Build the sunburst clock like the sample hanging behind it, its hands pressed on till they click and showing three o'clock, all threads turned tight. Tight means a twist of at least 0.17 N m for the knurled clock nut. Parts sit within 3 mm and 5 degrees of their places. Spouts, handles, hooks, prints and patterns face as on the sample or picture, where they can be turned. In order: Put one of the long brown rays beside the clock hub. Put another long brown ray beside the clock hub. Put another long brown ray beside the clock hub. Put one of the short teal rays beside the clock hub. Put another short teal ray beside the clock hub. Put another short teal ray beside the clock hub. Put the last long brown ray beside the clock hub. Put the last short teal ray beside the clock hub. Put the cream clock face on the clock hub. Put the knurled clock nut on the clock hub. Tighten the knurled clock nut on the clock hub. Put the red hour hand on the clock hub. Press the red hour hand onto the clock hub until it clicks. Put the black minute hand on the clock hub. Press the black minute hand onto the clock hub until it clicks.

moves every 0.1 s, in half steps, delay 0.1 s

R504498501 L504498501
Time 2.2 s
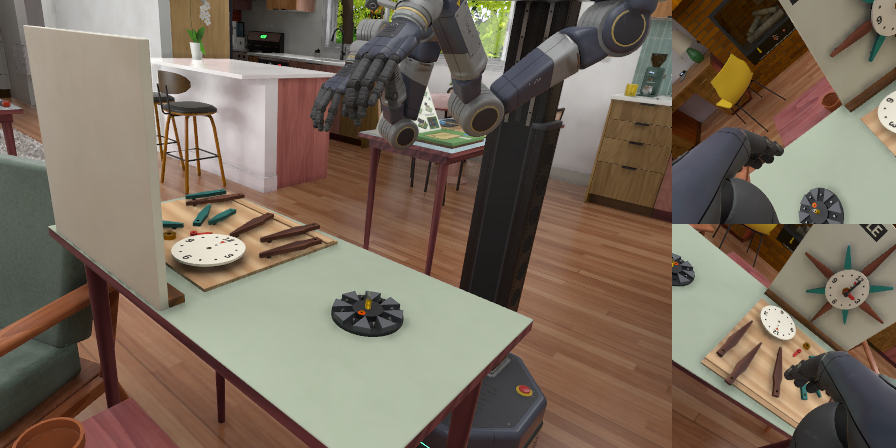C522 R508552540500600500432500427096t515488623i521606624m504606625r487607622l472604602e551563596 L518529452500600500568500573096t515512623i521394624m504394625r487393622l472396602e577533505

B503500500
R502500500 B512501500
B523502500
B534502500
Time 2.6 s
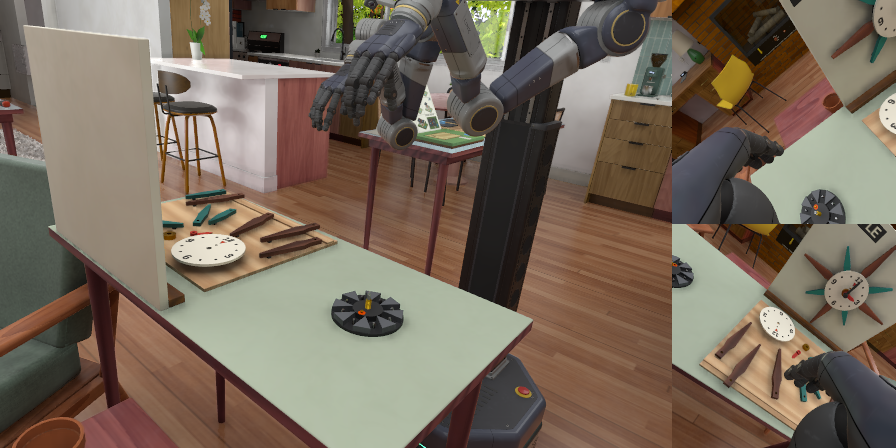C522 R506551537500600499432500427096t515488623i521606624m504606625r487607622l472604602e548563592 L516528449500600499568500573096t515512623i521394624m504394625r487393622l472396602e574533501

B543502500
B549503499
B551503499
B551503500
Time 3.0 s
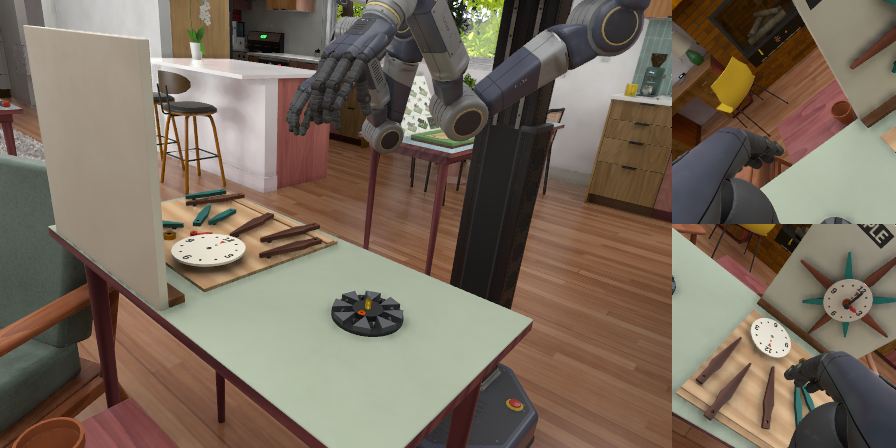C522 R491552520501600500432500427096t515488623i521606624m504606625r487607622l472604602e534563576 L501529432501600500568500573096t515512623i521394624m504394625r487393622l472396602e560533485

B549503500
B544503500
B536502500
B527501500
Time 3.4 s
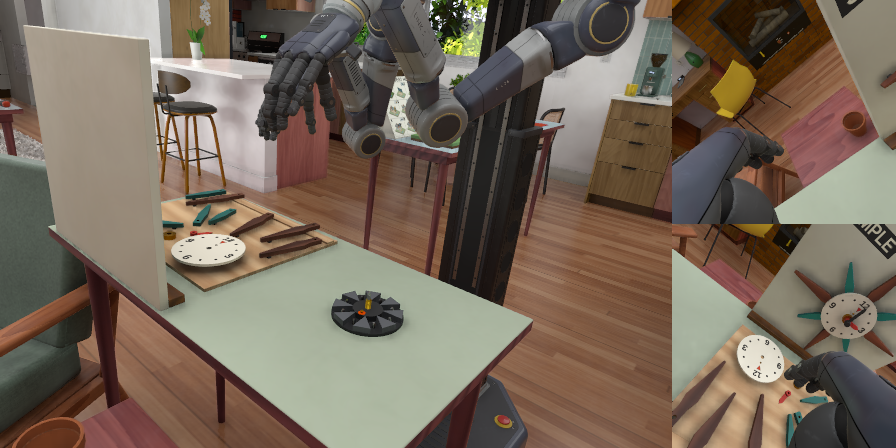C522 R479552504501600500432500427096t515488623i521606624m504606625r487607622l472604602e522563560 L489529416501600500568499573096t515512623i521394624m504394625r487393622l472396602e548533470

B516501499
hold
hold
hold
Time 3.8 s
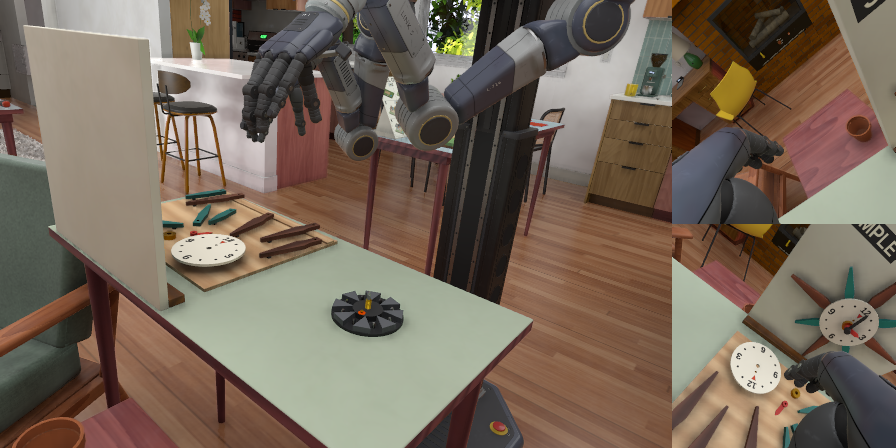C522 R477552502500600500431500427096t515488623i521606624m504606625r487607622l472604602e520563557 L486529414500600500568500573096t515512623i521394624m504394625r487393622l472396602e545533467

hold
L497504493
hold
hold
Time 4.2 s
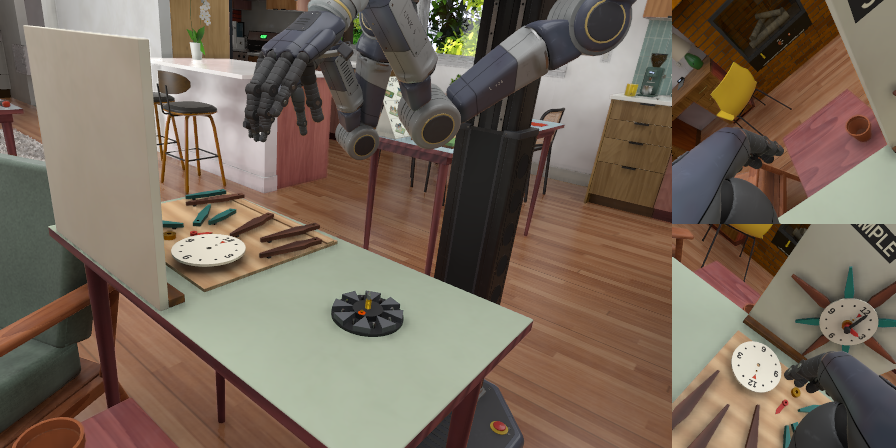C522 R477552502500600500431500427096t515488623i521606624m504606625r487607622l472604602e520563557 L486529414501600500568500573096t515512623i521394624m504394625r487393622l472396602e545533467

hold
hold
hold
hold
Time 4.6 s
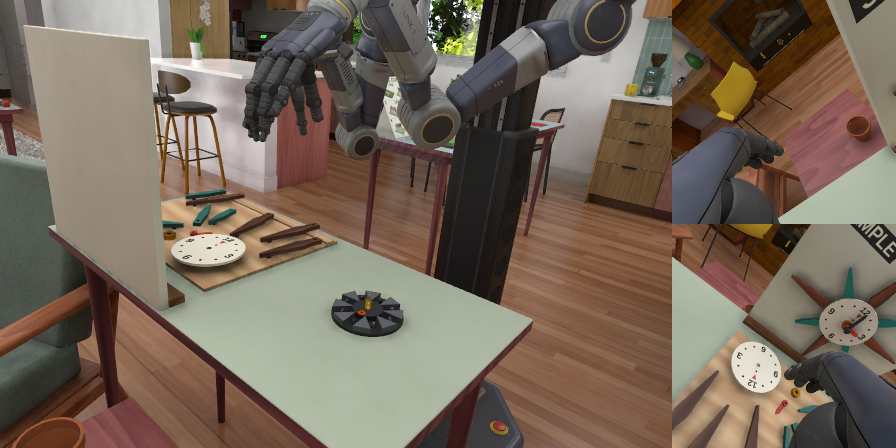C522 R477552502500600500431500427096t515488623i521606624m504606625r487607622l472604602e520563557 L486529414500600500568500573096t515512623i521394624m504394625r487393622l472396602e545533467

L503498496
L503494492500502502500
L504490486497502504500e501500482
L503488480495504503500e502502472
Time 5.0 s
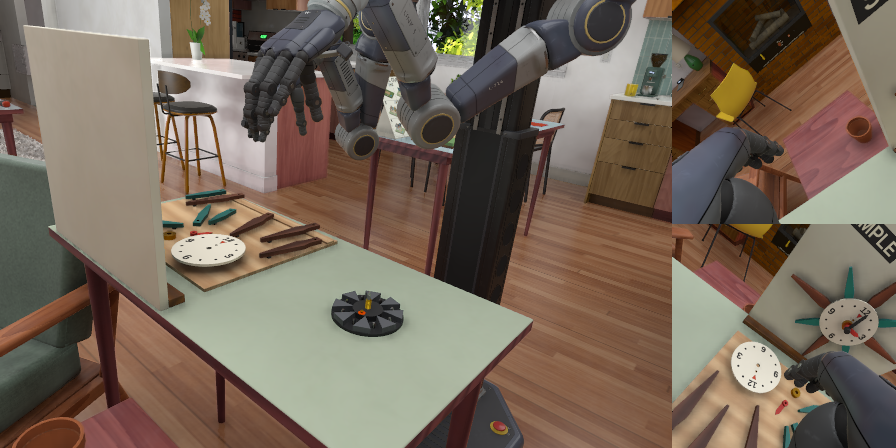C522 R477552502500600500431500427096t515488623i521606624m504606625r487607622l472604602e519563557 L486528412499600499569501572096t515512623i521394624m504394625r487393622l472396602e545533465

L504486474495506503500e503500468
L505482468495506505500e504500462
L508478463493508505500e507500457
L511476459491510505500e510500449
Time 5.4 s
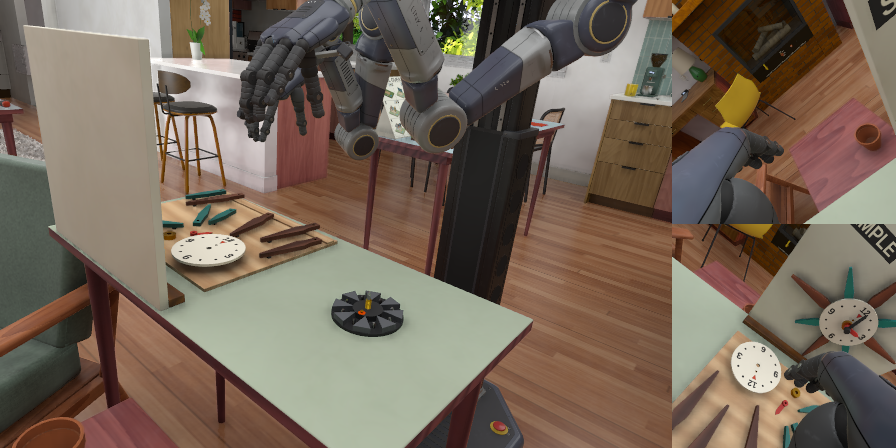C522 R477552502500600500431500427096t515488623i521606624m504606625r487607622l472604602e519563557 L487524405496600495573506569096t515512623i521394624m504394625r487393622l472396602e546533457

L511476455491510507500e515500444
L516478452491512505500e520500440
L520478449489512502500e525500435
L525480447488514502500e531502432
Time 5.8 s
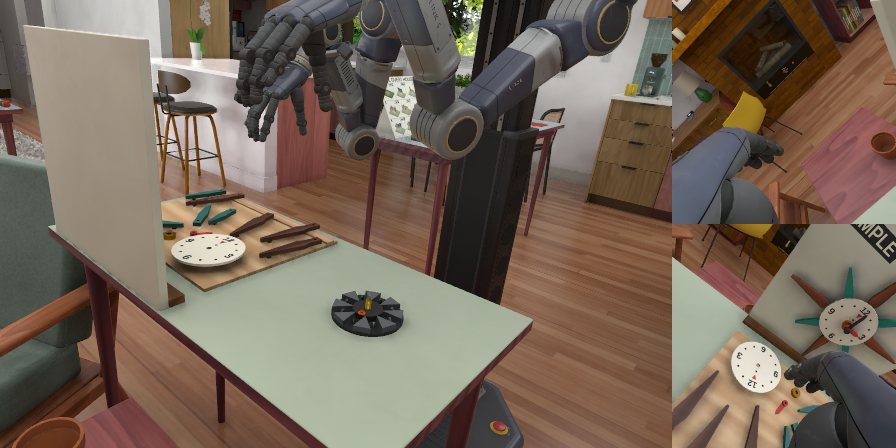C522 R477552502500600500431500427096t515488623i521606624m504606625r487607622l472604602e519563557 L489519394493599488578513561096t515512623i521394624m504394625r487393622l472396602e550533443

L529486446488516500500e540502429
L533490447488516498500e548500429
L539494447490516496500e553500432
L544500450490516496500e559500433
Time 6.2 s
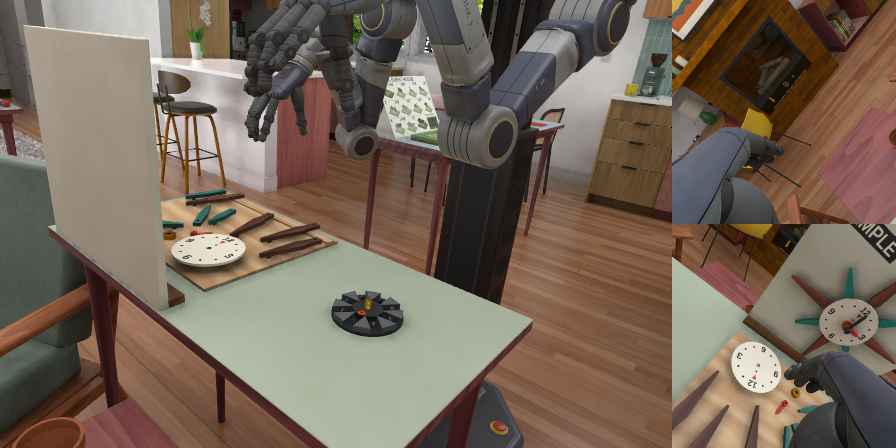C522 R477552502500600500431500427096t515488623i521606624m504606625r487607622l472604602e519563557 L495517383492598480584517551096t515512623i521394624m504394625r487393622l472396602e557533431

L550508451491516494500e569500436
L556516454493518491500e574498441
L561522459496518489500e580498446
L567530462500518490500e587498451
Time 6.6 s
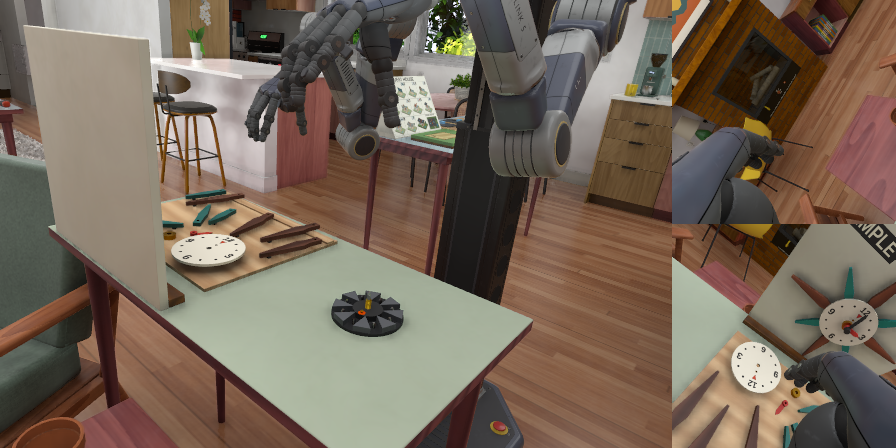C522 R477552502500600500431500427096t515488623i521606624m504606625r487607622l472604602e520563557 L508521371496597475592513537096t515512623i521394624m504394625r487393622l472396602e577533414

L572536467502516488500e590496458
L575542472504516488500e592496466
L580544478508516489500e595496477
L583548485512514490500e594494485
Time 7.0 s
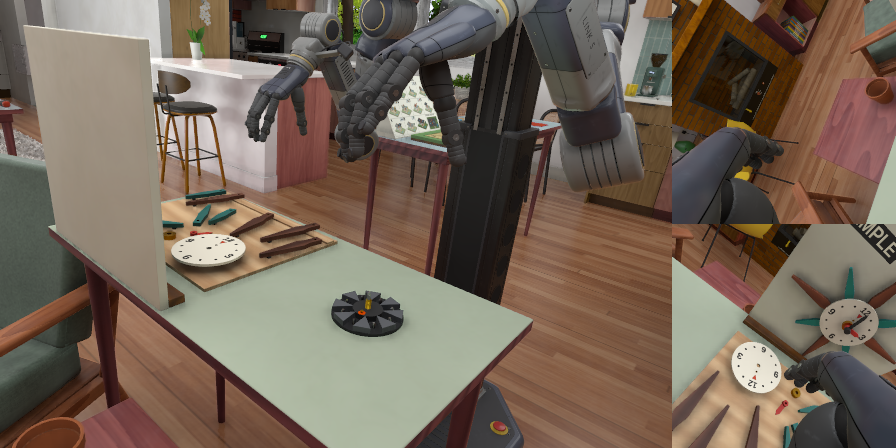C522 R477552502500600500431500427096t515488623i521606624m504606625r487607622l472604602e519563557 L524530364502597478597504525096t515512623i521394624m504394625r487393622l472396602e598533407

L586550492514512490500e594494493
L587552498517510493500e591496500
L584550505519508495500e588496508
L581548511519508497500e585494514
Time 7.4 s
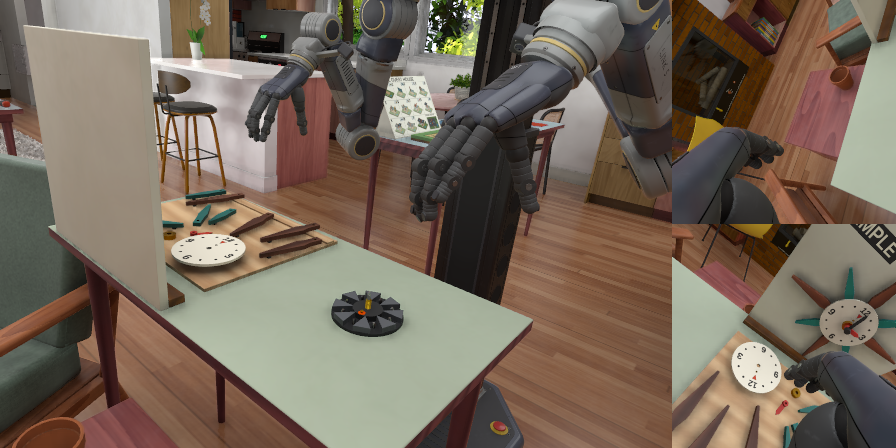C522 R477552501500600500431500427096t515488623i521606624m504606625r487607622l472604602e520563557 L544542364506599490599496517096t515512623i521394624m504394625r487393622l472396602e619532407

L580544517520506499500e580494519
L576542520520504501500e573496522
L569536523520504503500e565496525
L565532527520502503500e558494528
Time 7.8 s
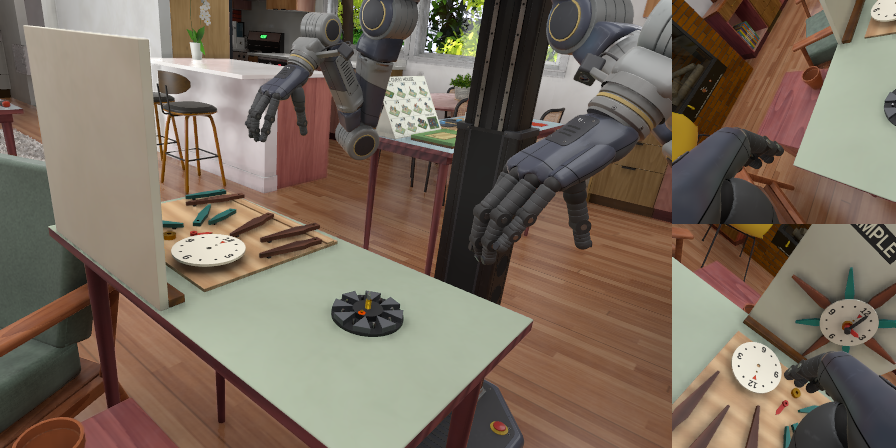C522 R477552501500600500431500427096t515488623i521606624m504606625r487607622l472604602e519563558 L560552368505600504599494512096t515512623i521394624m504394625r487393622l472396602e636532412

L558528528520500503500e552494529
L552524527517500505500e546496528
L545520525515500506500e540496527
L537516524513498506500e533496523
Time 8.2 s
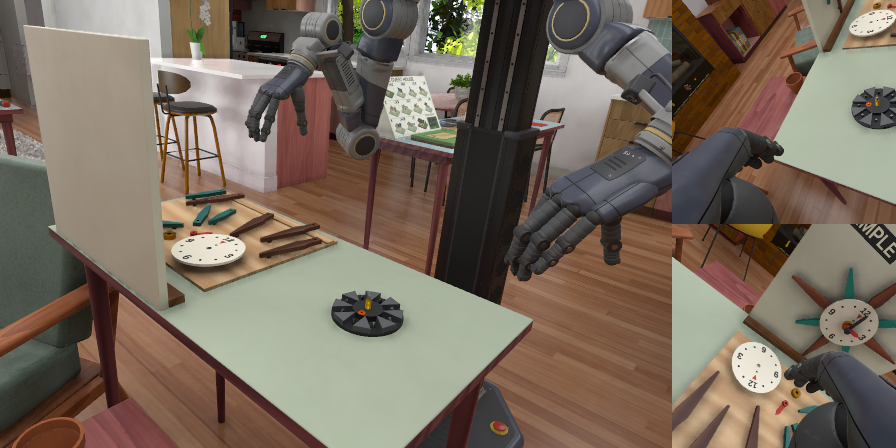C522 R477552501500600500431500427096t515488623i521606624m504606625r487607622l472604602e520563557 L571557374502599516599496511096t515512623i521394624m504394625r487393622l472396602e645531417

L531514521512498504500e527498521
L523510518510498504500e522498516
L518506513508498503500e516498513
L513502510504500503500e509498509
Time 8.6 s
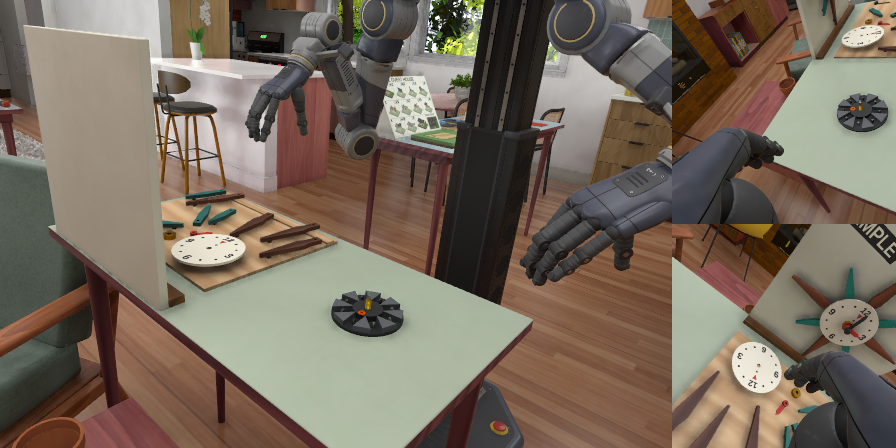C522 R477552501500600500431500427096t515488623i521606624m504606625r487607622l472604602e519563558 L578560378498597525599499512096t515512623i521394624m504394625r487393622l472396602e652530423

L507500507502500502500e503500505
hold
L500500502
hold
